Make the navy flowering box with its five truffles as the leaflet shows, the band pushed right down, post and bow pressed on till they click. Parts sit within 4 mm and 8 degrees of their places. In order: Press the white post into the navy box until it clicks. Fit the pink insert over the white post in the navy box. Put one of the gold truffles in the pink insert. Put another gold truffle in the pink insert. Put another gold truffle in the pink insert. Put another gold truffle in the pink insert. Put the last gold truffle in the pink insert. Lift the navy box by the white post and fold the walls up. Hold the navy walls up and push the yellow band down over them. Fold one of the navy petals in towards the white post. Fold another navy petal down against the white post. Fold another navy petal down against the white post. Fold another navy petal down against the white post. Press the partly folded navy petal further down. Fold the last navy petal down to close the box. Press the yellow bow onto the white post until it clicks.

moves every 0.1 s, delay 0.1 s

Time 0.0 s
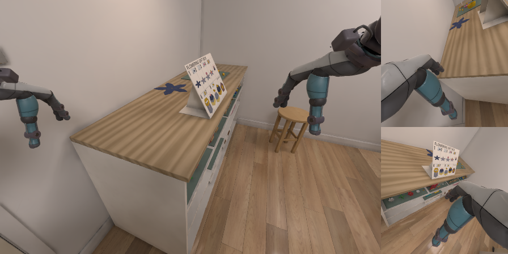C533 R570553347500600501490499600119t521486652i530630654m506630655e656564274 L393569356501600500510500401119t522514652i530370654m506370654e341577249 E494533

hold
R500498500 L500498500
R500494500e501492498 L500494500e502497501
R500488499e502484496 L500487500e503493502
R500481499e502477495 L500481499e504487501
R500477499e501475496 L500477499e504483501
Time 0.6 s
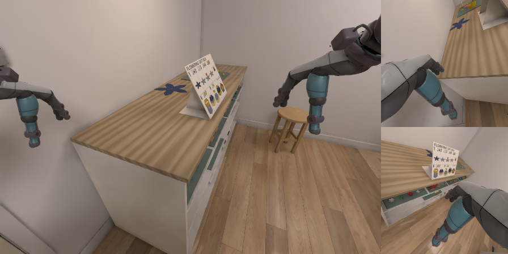C534 R570553347500600501490499600119t521486652i530630654m506630655e656563274 L393568356501600500510500401119t522514652i530370654m506370654e342578250 E494533

R500472500501500500500e500472498 L500472500501500500500e504479502
R500469500e499472500 L500469500e504478505
R500472500e499475501 L500471500e504479504
R500475500e499476499 L500475500e503479503
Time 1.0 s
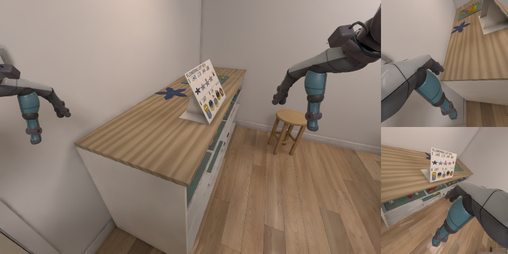C533 R570552349500600501490499600119t521486652i530630654m506630655e656561276 L393567358501600501510501401119t522514652i530370654m506370654e343578253 E494533

R500478500e500477498 L500478500e502480501
R500478500e500478498 L500478500e502480501
R500479500e500479498 L500479500e502480500
R500478500e500478498 L500478500e502480500
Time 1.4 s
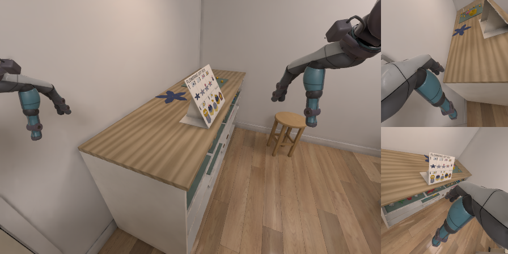C533 R570550351500600501490499600119t521486652i530630654m506630655e655561278 L392565360501600501510501401119t522514652i530370654m506370654e344580256 E494533

R500478500e500477497 L500478500e502480500
R500477500e500477497 L500477500e503479500
R500477500e500475496 L500477500e502478499
R500477500e501475496 L500476500e502477499
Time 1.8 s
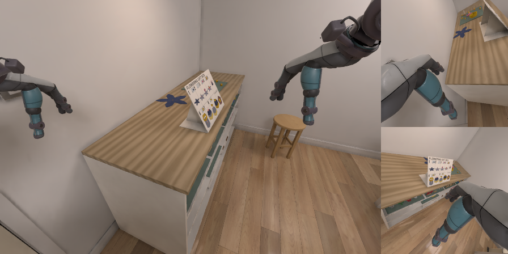C533 R570550354500600501490499600119t521486652i530630654m506630655e655561280 L392566363501600501510501401119t522514652i530370654m506370654e345581259 E494533

R500478499e501476495 L500478500e502478498
R500476500e500475496 L500476500e503477499
R500475500e500473495 L500475500e503476498
R500476500e501472494 L500476500e503476497
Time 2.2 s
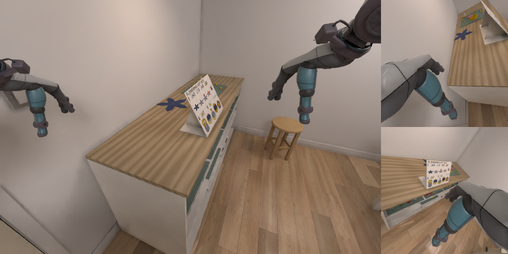C533 R569551357500600501490499600119t521486652i530630654m506630655e654561282 L392567366501600501510501401119t522514652i530370654m506370654e345582262 E494533

R500478500e501473493 L500479500e503478496
R500483500e501475492 L500483500e504480495
R500489501e502479490 L500490501e504483493
Re501487493 L500497501e503491495
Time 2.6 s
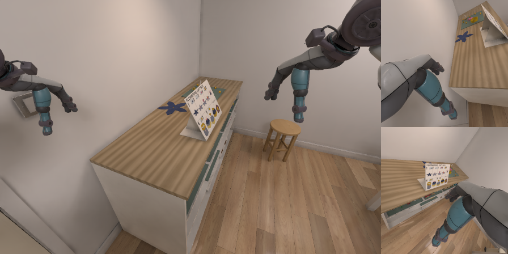C533 R569553361500600501490499600119t521486652i530630654m506630655e654560283 L392568370501600501510501401119t522514652i530370654m506370654e346583264 E494533

R500501501499500500500 L500502501499500500500e502499499
hold
L500498501
hold
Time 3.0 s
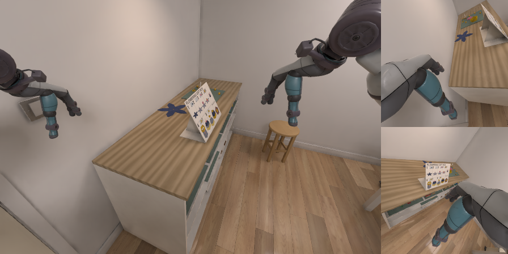C533 R569558364500600500490500600119t521486652i530630654m506630655e654563285 L391574373501600500510500401119t522514652i530370654m506370654e347587266 E494533

hold
hold
B500499500
B501497501
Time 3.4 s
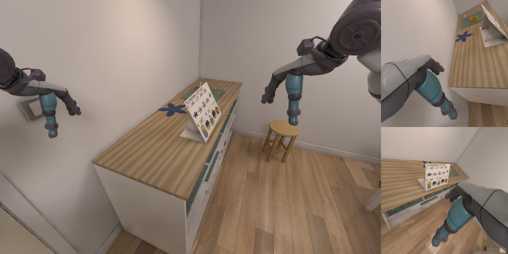C533 R569557364500600500490500600119t521486652i530630654m506630655e654563285 L391573373501600500510500401119t522514652i530370654m506370654e347586266 E494533

B503495502
B504493504
B505490505
B506488506
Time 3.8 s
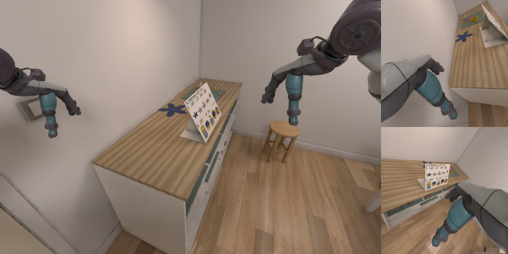C533 R569557364500600500490500600119t521486652i530630654m506630655e654563285 L391573373501600500510500401119t522514652i530370654m506370654e347586266 E494533

B507486506
B508484507
B509481508
B510479509
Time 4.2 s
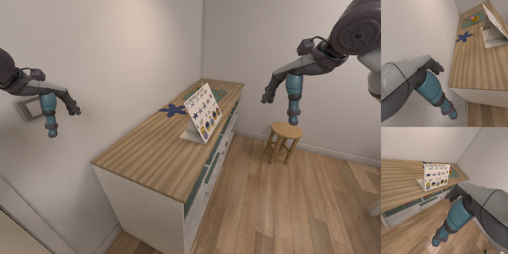C533 R569557364500600500490500600119t521486652i530630654m506630655e654563285 L391573373501600500510500401119t522514652i530370654m506370654e347586266 E494533

B512478510
B513476511
B513474512
B514472512
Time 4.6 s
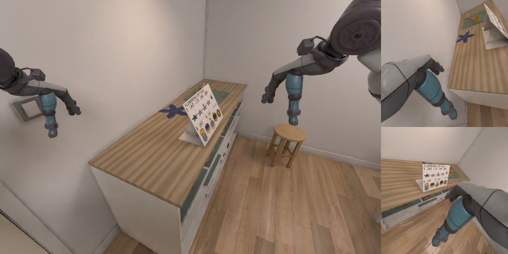C533 R569557364500600500490500600119t521486652i530630654m506630655e654563285 L391573373501600500510500401119t522514652i530370654m506370654e347586266 E494533

B515470513
R501500500 B516468514
B517467515
B518466516
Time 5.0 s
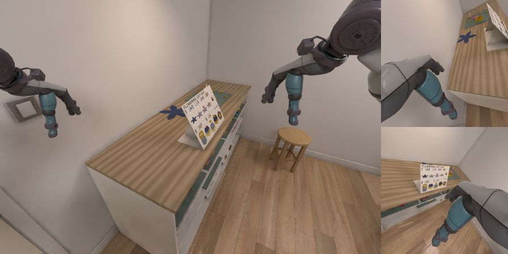C533 R569557364500600500490500600119t521486652i530630654m506630655e654563285 L391573373501600500510500401119t522514652i530370654m506370654e347586266 E494533

B518464516
B519463517
B520462517
B520461518
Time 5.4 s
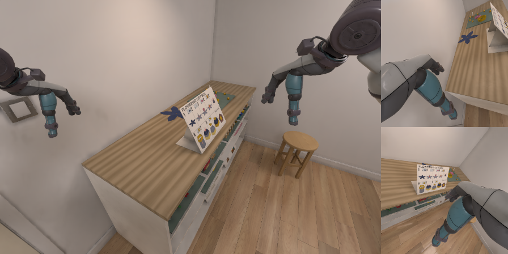C533 R569557364500600500490500600119t521486652i530630654m506630655e654563284 L391573373501600500510500401119t522514652i530370654m506370654e347586266 E494533

B520460518
B521459518
B522458519
B522457519
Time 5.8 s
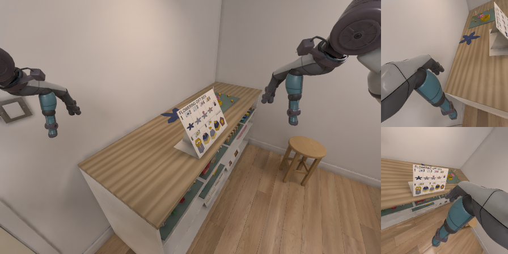C533 R569557364500600500490500600119t521486652i530630654m506630655e654563284 L391573373501600500510500401119t522514652i530370654m506370654e347586266 E494533

B522457520
B522457519
B523456520
B523456519
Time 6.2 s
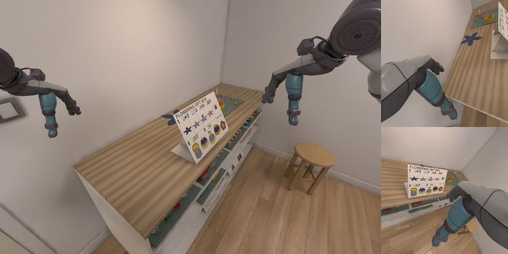C533 R569557364500600500490500600119t521486652i530630654m506630655e654563284 L391573373501600500510500401119t522514652i530370654m506370654e347586266 E494533

B523456520
B522457520
B522457520
B522457519
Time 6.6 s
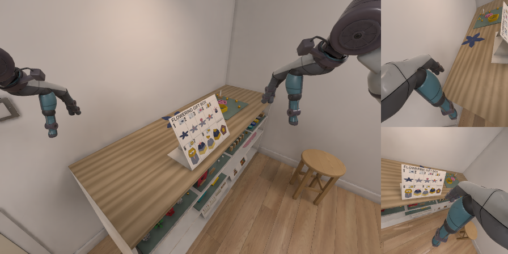C533 R569557364500600500490500600119t521486652i530630654m506630655e654563284 L391573373501600500510500401119t522514652i530370654m506370654e347586266 E494533

B522457519
B522458519
B522458519
B521459518
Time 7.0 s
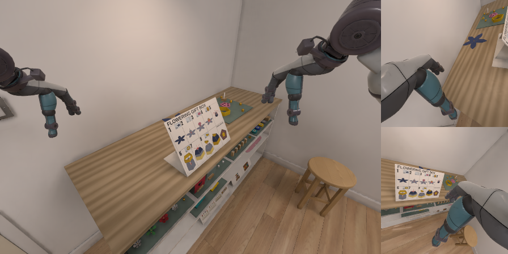C533 R569557364500600500490500600119t521486652i530630654m506630655e655563287 L391573373501600500510500401119t522514652i530370654m506370654e349586266 E494533

B520460518
B520462517
B519463517
B519464516
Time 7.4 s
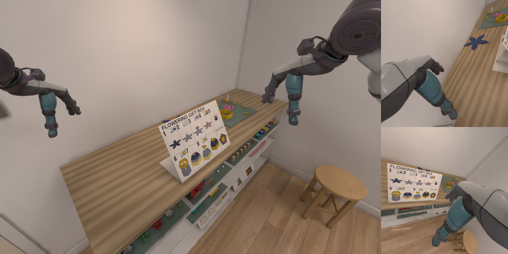C533 R569557364500600500490500600119t521486652i530630654m506630655e654563284 L391573373501600500510500401119t522514652i530370654m506370654e347586266 E494533

B518465516
B517466515
B516468514
B516469514
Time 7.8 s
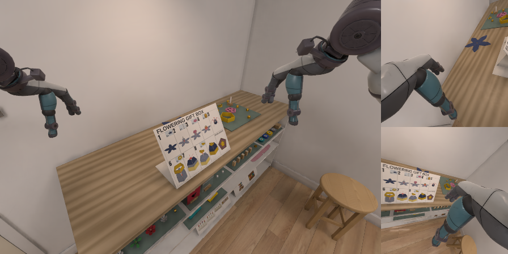C534 R569557364500600500490500600119t521486652i530630654m506630655e654563284 L391573373501600500510500401119t522514652i530370654m506370654e347586266 E494533

B515471513
B514473512
B512475511
B512477511
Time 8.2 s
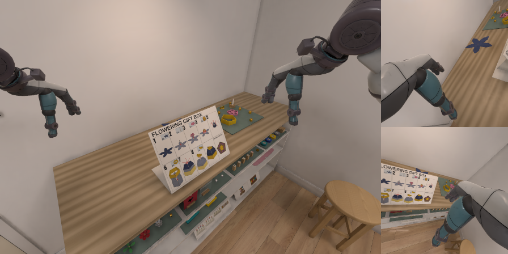C533 R569557364500600500490500600119t521486652i530630654m506630655e654563284 L391573373501600500510500401119t522514652i530370654m506370654e347586266 E494533

B511479510
B510481508
B508483507
B507485507
